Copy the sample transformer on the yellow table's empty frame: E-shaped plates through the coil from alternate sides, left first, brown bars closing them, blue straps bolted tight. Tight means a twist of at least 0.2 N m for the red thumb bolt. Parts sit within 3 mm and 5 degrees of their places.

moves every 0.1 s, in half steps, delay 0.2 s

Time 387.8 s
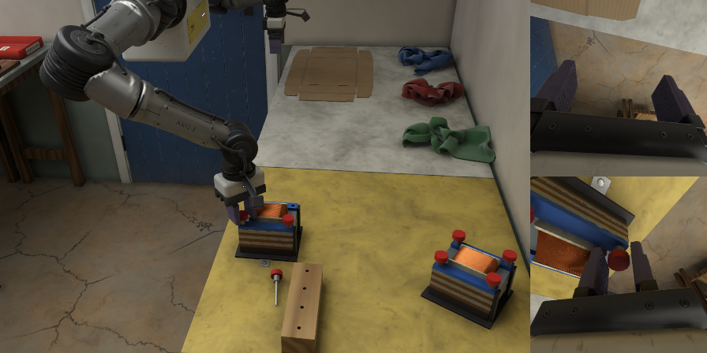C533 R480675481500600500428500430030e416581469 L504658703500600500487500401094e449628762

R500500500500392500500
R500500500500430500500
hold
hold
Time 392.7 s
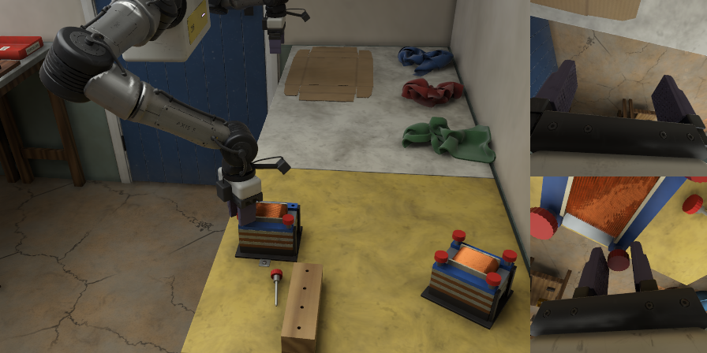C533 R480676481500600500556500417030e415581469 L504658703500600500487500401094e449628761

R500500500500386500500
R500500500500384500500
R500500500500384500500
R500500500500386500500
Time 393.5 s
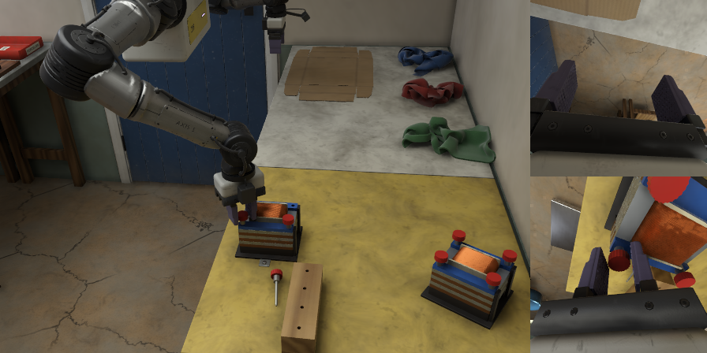C533 R480676481500600500580500560030e416580469 L504658703500600500487500401094e449628761

R502498499500386500500
R500500500500386500500
R500500500500384500500
R500500500500384500500e497506499
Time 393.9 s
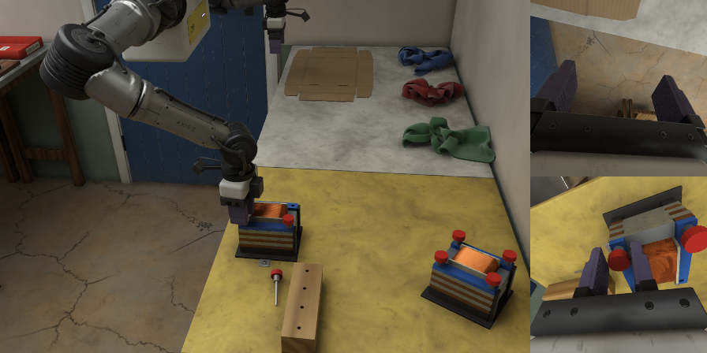C533 R480676481500600500511500599030e416580469 L504658703500600500487500401094e449628761

R500500500498386501500
R501500502500384500500
R498502501500384500500
R500500500500386500500
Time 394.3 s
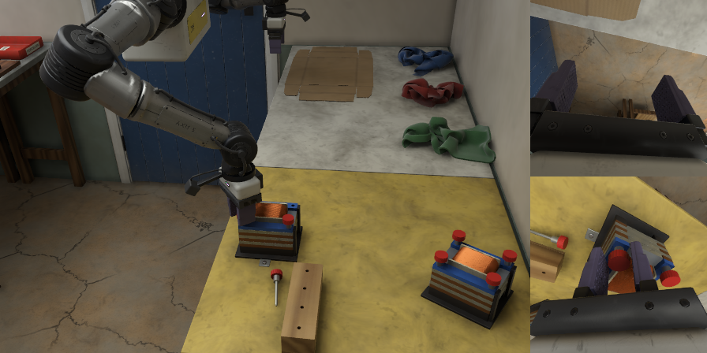C533 R480676481500600500435500576030e416581469 L504658703500600500487500401094e449628761

R500500500500386500500
R500500500500386500500
R502500499499384498500
R500498500499384498500
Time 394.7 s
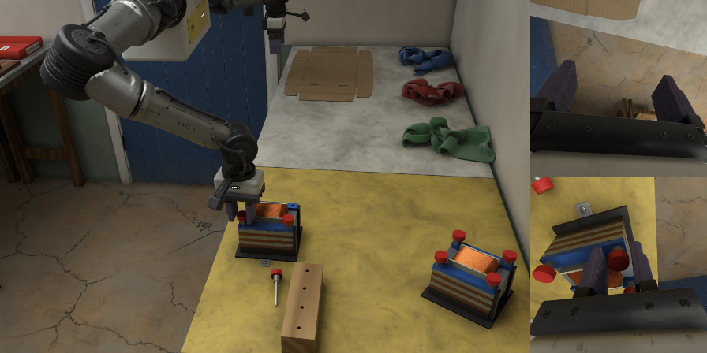C533 R480676481500600500400500504030e416580469 L504658703500600500487500401094e449628761

R500500500500386500500
R500500500500386500500
R500500500500386500500
R500500500500384500500
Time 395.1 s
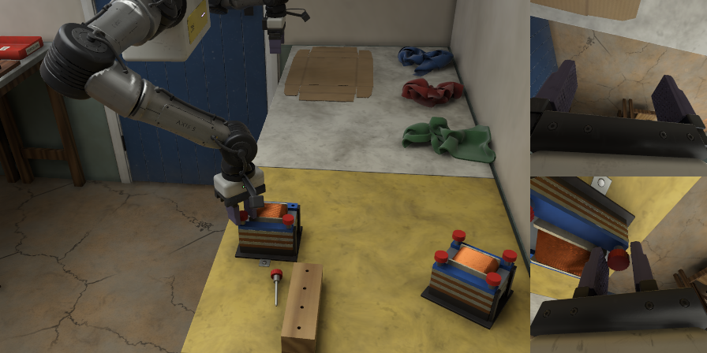C533 R480676481500600500429500430030e416580469 L504658703500600500487500401094e449628761

R500500500500392500500
R500500500500430500500
hold
hold
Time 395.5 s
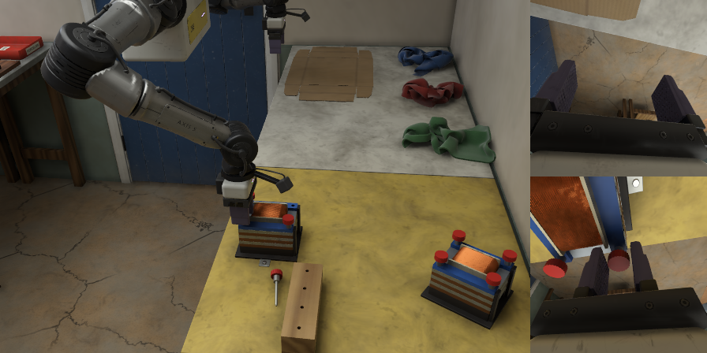C533 R480676481500600500498500400030e417580469 L504658703500600500487500401094e449628761

R500500500500500500470
hold
hold
hold
hold
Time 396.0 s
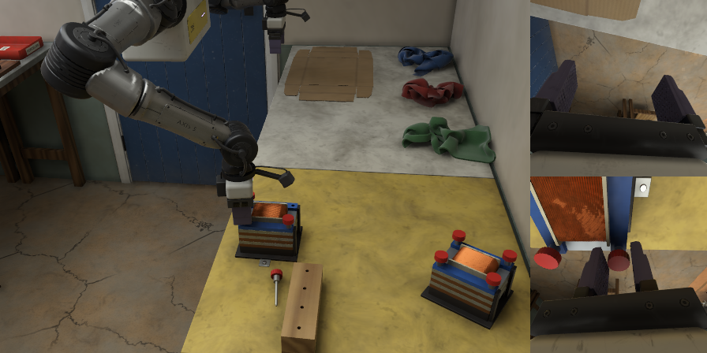C533 R480676481500600500504500400028e417580469 L504658703500600500487500401094e449628761

hold
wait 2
R500500500500546500500
R500500500500592500500e496506500
R500500500500614500500
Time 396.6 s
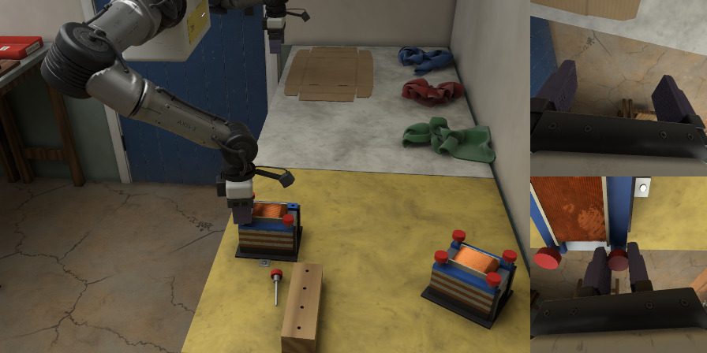C533 R480676481500600500501500400023e417580469 L504658703500600500487500401094e449628761

R500500500500614500500
R500500500500616500500
R500500500500616500500
R500500500500614500500
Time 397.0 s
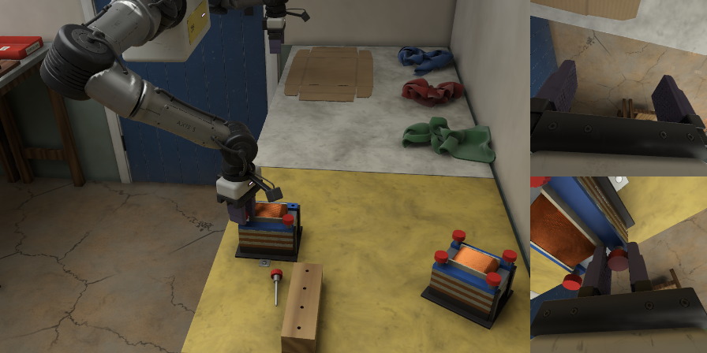C533 R480676481500600500429500429023e416580469 L504658703500600500487500401094e449628761

R500500500500614500500
R500500500500616500500
R500500500500616500500
R500500500500616500500
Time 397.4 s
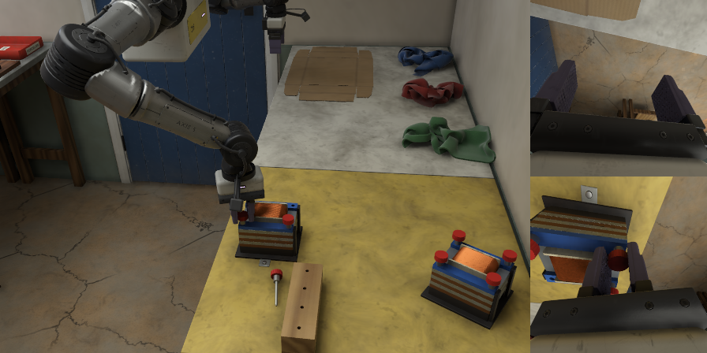C533 R480676481500600500400500503023e416580469 L504658703500600500487500401094e449628761

R500500500500614500500
R500500500500614500500
R500500500500616500500
R500500500500616500500
